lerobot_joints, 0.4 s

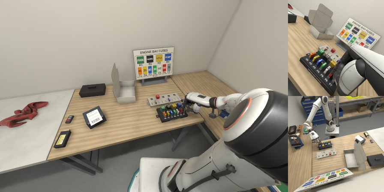R joints 44 -1 127 39 77 -133, 472 -115 86, 15 24 -96, 79 56 26, 0, tips 30 63 114, 24 67 177, 9 62 106, -15 57 94, -31 55 85. Torso joints 430. Base. Camera 23 158 641, 72 2 -69, 3 -100 0
{"j1.pos": 43.5, "j2.pos": -0.6, "j3.pos": 127.4, "j4.pos": 38.8, "j5.pos": 76.9, "j6.pos": -132.7, "grip.pos": 0, "thumb_x.pos": 30.0, "thumb_y.pos": 62.7, "thumb_z.pos": 114.1, "index_x.pos": 24.5, "index_y.pos": 67.5, "index_z.pos": 176.7, "middle_x.pos": 8.7, "middle_y.pos": 61.8, "middle_z.pos": 105.9, "ring_x.pos": -14.5, "ring_y.pos": 56.8, "ring_z.pos": 93.7, "little_x.pos": -31.4, "little_y.pos": 55.2, "little_z.pos": 84.7, "t1.pos": 430.1, "forward.pos": 0.0, "left.pos": 0.0, "turn_left.pos": 0.0}

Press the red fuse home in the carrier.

{"j1.pos": 43.1, "j2.pos": 1.1, "j3.pos": 128.7, "j4.pos": 40.8, "j5.pos": 74.7, "j6.pos": -134.6, "grip.pos": 0, "thumb_x.pos": 30.1, "thumb_y.pos": 62.7, "thumb_z.pos": 113.5, "index_x.pos": 24.4, "index_y.pos": 67.2, "index_z.pos": 176.7, "middle_x.pos": 8.7, "middle_y.pos": 61.8, "middle_z.pos": 106.0, "ring_x.pos": -14.5, "ring_y.pos": 56.8, "ring_z.pos": 93.6, "little_x.pos": -31.3, "little_y.pos": 55.6, "little_z.pos": 85.0, "t1.pos": 429.6, "forward.pos": 0.0, "left.pos": 0.0, "turn_left.pos": 0.0}
